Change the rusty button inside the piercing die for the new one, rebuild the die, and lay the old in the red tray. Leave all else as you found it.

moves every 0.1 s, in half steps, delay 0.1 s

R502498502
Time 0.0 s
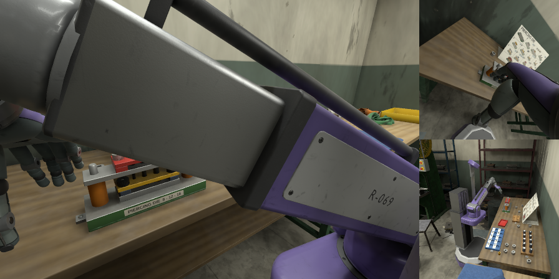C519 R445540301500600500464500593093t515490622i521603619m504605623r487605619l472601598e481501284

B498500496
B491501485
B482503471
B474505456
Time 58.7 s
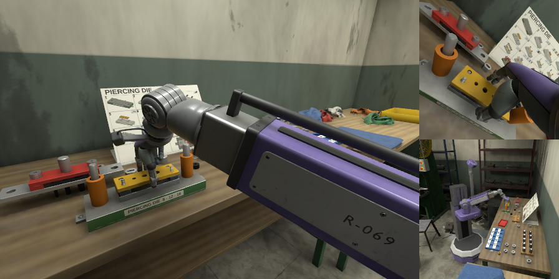C519 R460565363497600505445494583069t515505622i524590623m506589623r492531578l482532570e501524327

hold
Rt500502500i500499500m500499500
Rt500505500i500496500m500495500
Ri500495500
Rt500504500i500494500m500495500
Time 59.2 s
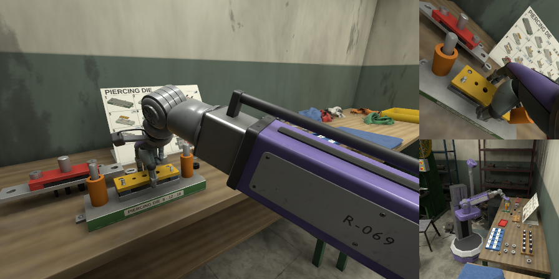C519 R460565364497600505445494583062t515509622i524586623m506586623r492531578l482532570e501524328

Ri500494500m500495500
Rt500502500i500494500m501495500
Rt500502500i500499500m501500500
Rt500503500
Rt500509499i499494500m500494499r500500499
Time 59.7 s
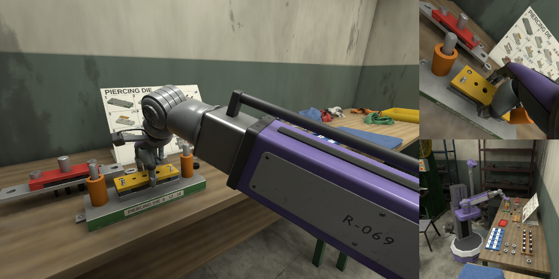C519 R460565364497600505445494583056t515512622i524583623m507583623r492531578l482532570e501524328

Rt502528494i499482499m499483496r500499496l501500497
Rt504544484i498472496m499474492l502499496
Rt505548480i498470495m499472491r500499496
Rt505549479i497470494m499472491r500499496l502500496
Rr500499496l501499496
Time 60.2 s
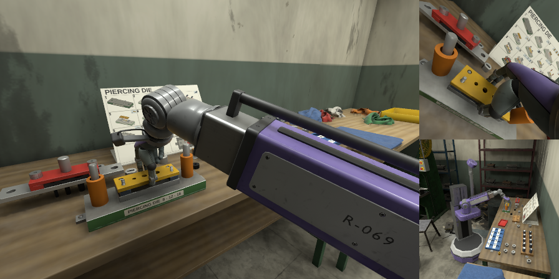C519 R460565364497600505445494583051t515514622i524581623m507581623r492530574l483531565e501524328

Rr500499496l501499496
Rr500499496l501499496
R502500500r500499496
Rr500499496l500500497
Rr500499496
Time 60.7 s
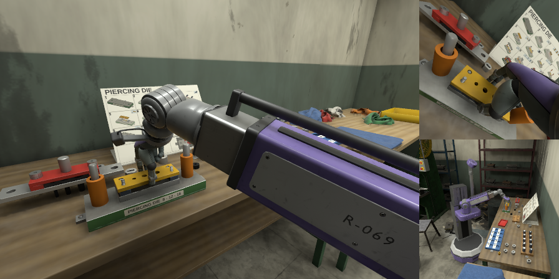C519 R460565364497600504444495583051t515515622i523581623m506581623r492528568l483530559e501524328

hold
Rr500500497l500501499
hold
R502496500
R502492500500500500500r500501498
R502486500
R502482500
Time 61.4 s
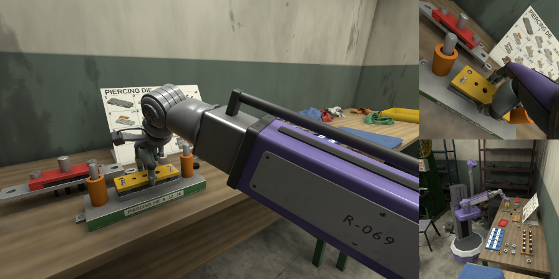C519 R460565364498600504445495583051t515514623i523580623m506581623r492529565l483531557e501523328

R502478498500500500500
R502478498498500500500
R502476500
R502476500498502500500
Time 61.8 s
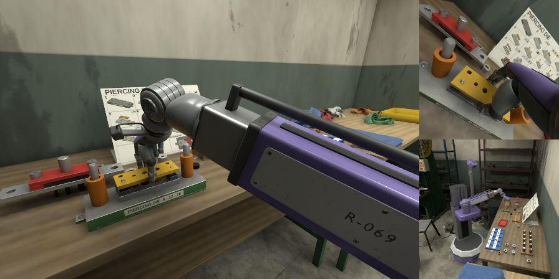C519 R460562364498600503444496583051t515514623i523580623m506580623r492529564l483531557e501520328

R502472498
R500466498
R500452500
R502444500
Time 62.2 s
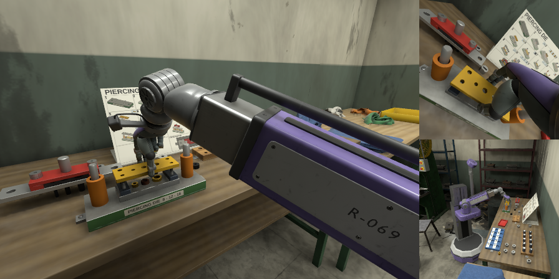C519 R460557364498600503445497584051t514514623i523580623m506580623r492529564l483531557e500515329

R502438500
R502436498
R502436498
R502442500
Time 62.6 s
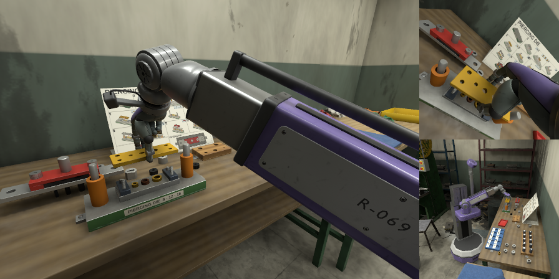C519 R460546364498600503445497584051t514514623i523580623m506580623r492529564l483531557e499506329

R502450500
R502460500
R505470503
R508478510
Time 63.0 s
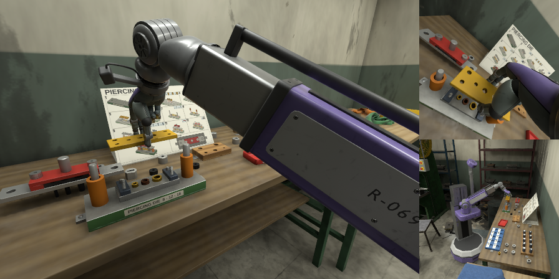C519 R460538364498600503445497584051t514514623i523580623m506580623r492529564l483531557e499499329

R514484519
R519488526
R525494536
R530500543t506549477r499500498l501500500
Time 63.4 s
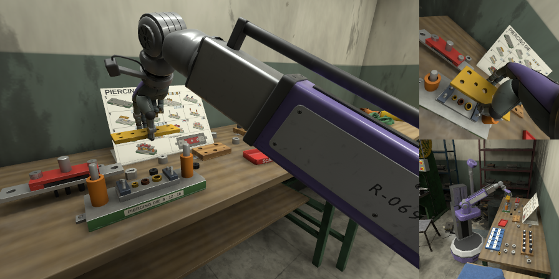C519 R463536368498600503445497584051t514514623i523580623m506580623r492529564l483531557e502498334

R535506550
R539508557
R543508562
R544510564
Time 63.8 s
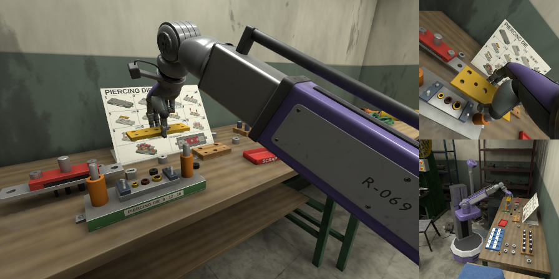C519 R469538378498600503445497584051t515514623i523580623m506581623r492529564l483531556e507500343

R544510564
R544510566
R544508564
R546510564
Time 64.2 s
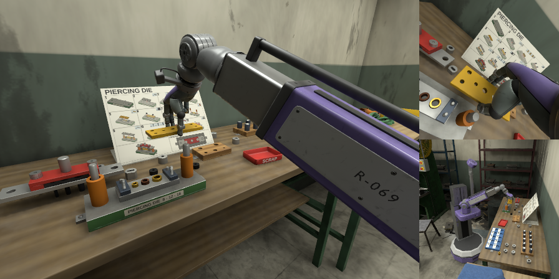C519 R478541391498600502445497584051t515514623i523580623m506581623r492529564l483531556e514503353

R546510564
R544510564
R544508564
R544508564
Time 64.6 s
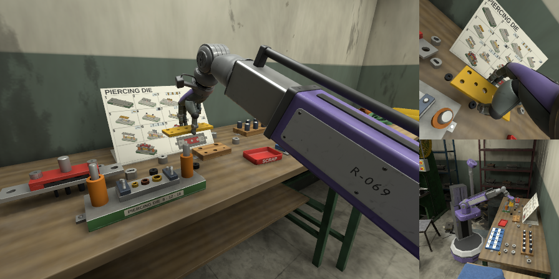C519 R486544404498600502445497583051t515514623i523580623m506581623r492529564l483531556e521505364

R544510564
R544510564
R544510564
R544514564
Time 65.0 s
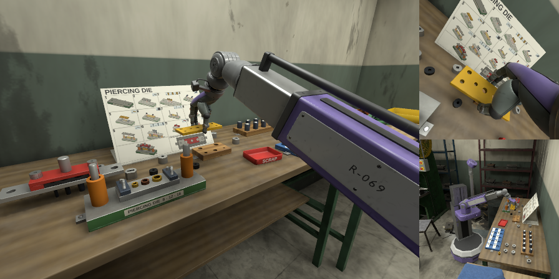C519 R494547417498600502445497583051t515514623i523580623m506581623r492529564l483531556e527507376

R541520557
R536524552
R532528543
R525534536
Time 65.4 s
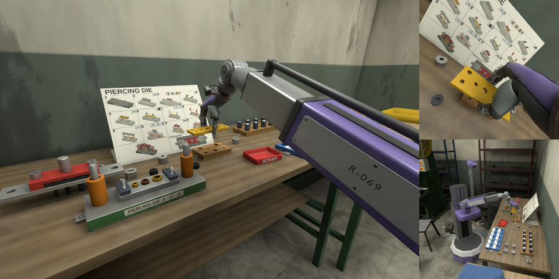C519 R502552428498600502445497583051t515514623i523580623m506581623r492529564l483531556e533512385

R521538527
R516542520
R514540513
R509536506
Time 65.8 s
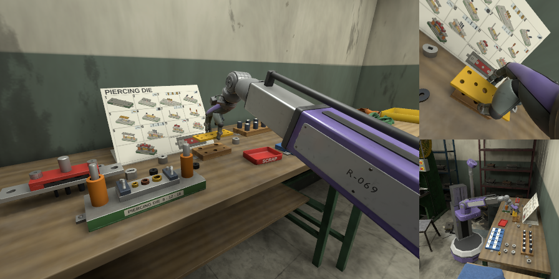C519 R505561434498600503445497584051t515514623i523580623m506581623r492529564l483531556e536520389

R504528503
R502518500
R502508498
hold
